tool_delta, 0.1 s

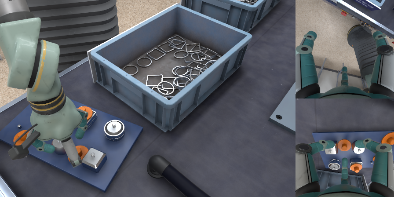R -176 480 301, 0 100 0, -55 0 84, 58, tips 0 -37 139, 32 18 139, -32 19 139. L 97 168 1255, 0 100 0, 22 0 -98, 142, tips 0 82 147, 71 -41 147, -71 -41 147. Base. Camera 546, 0 73 69, 100 0 0

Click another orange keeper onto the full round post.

R500499514500500500501t500500500i500500500m500500500 L500500500
